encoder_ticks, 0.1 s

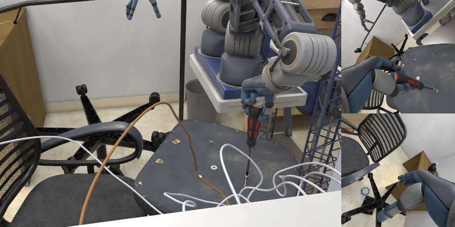R joints -19 -14 10 132 -29 32 50, 521 7 951, 0 0 -100, 100 0 0, 81, tips 13 -10 103, 18 89 104, 3 90 105, -11 90 102. L joints 64 42 -26 73 -150 -107 16, 335 580 879, 2 -4 -100, -30 95 -5, 21, tips 13 -20 104, 19 -53 105, 5 -54 105, -8 -36 47. Torso joints 359. Camera 651 1224 1289, -16 -84 -51, -98 18 1
1832,1890,2163,3548,1720,2413,2618,81,13,-10,103,18,89,104,3,90,105,-11,90,102,2773,2526,1749,2882,340,832,2230,21,13,-20,104,19,-53,105,5,-54,105,-8,-36,47,359

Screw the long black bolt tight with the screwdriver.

1832,1890,2163,3548,1720,2414,2618,81,13,-10,103,18,89,104,3,90,105,-11,90,102,2776,2516,1735,2902,382,850,2284,7,14,-42,98,18,-45,102,5,-40,98,-8,-36,47,359
